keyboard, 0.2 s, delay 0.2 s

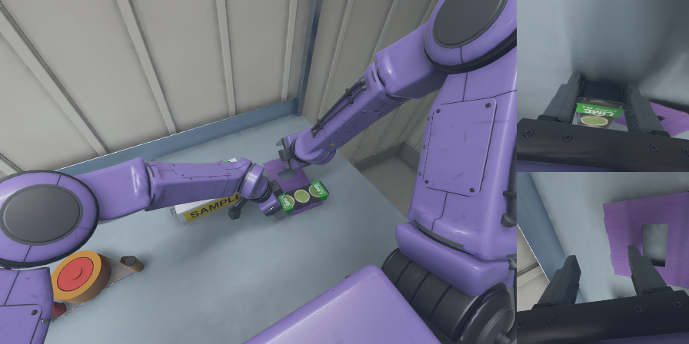R 83 528 502, -24 76 61, 28 65 -70, 62. L 56 584 341, 41 90 18, -38 -1 92, 57. Base. Camera 605, 0 78 63, 100 0 0

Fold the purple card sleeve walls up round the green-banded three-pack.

R> a10 f12 w22 k8 l3 L> x17
